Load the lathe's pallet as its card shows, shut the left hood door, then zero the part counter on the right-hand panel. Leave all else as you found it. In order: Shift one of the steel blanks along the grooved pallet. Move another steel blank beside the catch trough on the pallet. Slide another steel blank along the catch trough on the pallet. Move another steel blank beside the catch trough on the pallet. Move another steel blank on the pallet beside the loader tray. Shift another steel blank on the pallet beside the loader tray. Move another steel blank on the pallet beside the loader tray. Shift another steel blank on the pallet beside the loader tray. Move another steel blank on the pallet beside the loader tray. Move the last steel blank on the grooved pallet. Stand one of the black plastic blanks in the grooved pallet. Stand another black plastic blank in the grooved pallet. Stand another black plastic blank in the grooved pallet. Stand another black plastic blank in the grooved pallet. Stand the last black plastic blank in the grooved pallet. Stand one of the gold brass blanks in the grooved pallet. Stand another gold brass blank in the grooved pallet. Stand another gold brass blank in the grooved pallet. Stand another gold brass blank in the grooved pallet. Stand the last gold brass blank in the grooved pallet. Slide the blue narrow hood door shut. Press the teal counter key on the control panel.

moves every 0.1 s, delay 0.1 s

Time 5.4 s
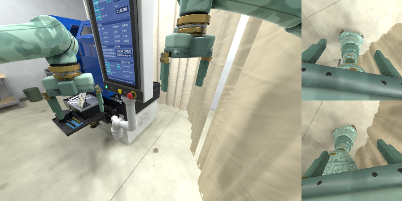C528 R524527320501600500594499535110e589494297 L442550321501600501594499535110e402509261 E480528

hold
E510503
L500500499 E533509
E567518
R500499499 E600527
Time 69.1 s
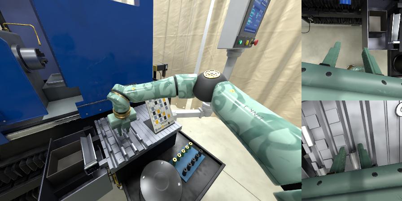C529 R467595339490598516581499558017e543527320 L396543255480586546592500540050e371536182 E477529

hold
hold
R501496499
R501491499
R501484501
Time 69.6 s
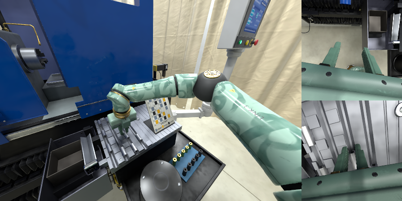C529 R467594339490598516581499558017e544526320 L396543255480587546592500540050e371536182 E477529

R502481505
R507486515
R511494525
R511500526
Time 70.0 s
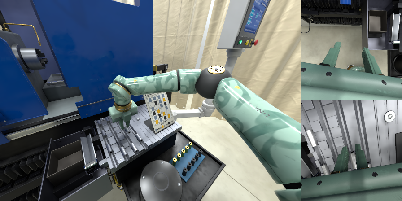C529 R470589347490598515581499558017e545524319 L396543255480586546592500540050e371536182 E477529

R509503520
R505501510
R502500503
hold
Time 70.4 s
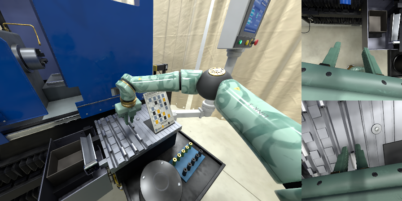C529 R472589351490598516581499558017e546525320 L396543255480586546592500540050e371536182 E477529

hold
R500506499
R501513499501499500500
R501514500
R501510500500500500500
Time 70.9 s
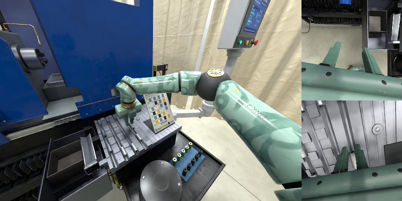C529 R472593351490598517581498559017e546527320 L396543255480586546592500540050e371536182 E477529

R501505500
R501511499499500499528
hold
hold
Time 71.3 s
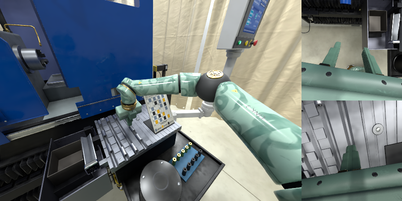C529 R472593351491598516581498558012e546528321 L396543255480586546592500540050e371536182 E477529

hold
R500498499
R500495500
R500491500
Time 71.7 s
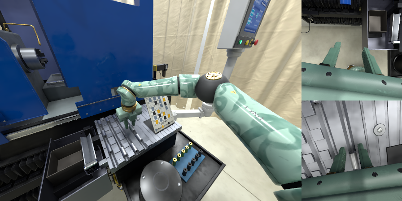C529 R472595351491598516581498559028e546528321 L396543255480586546592500540050e371536182 E477529

R501485498501500501500
R503481494502500501500
R510484486505500503500
R518490476509500506500
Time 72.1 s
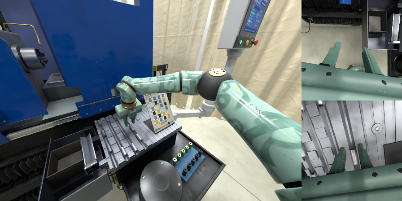C529 R473589349490598518581498559028e550523320 L396543255480586546592500540050e371536182 E477529

R526497466513500509500e548496500
R528502462514500510500
R521503469510499508500
R513502480506499505500
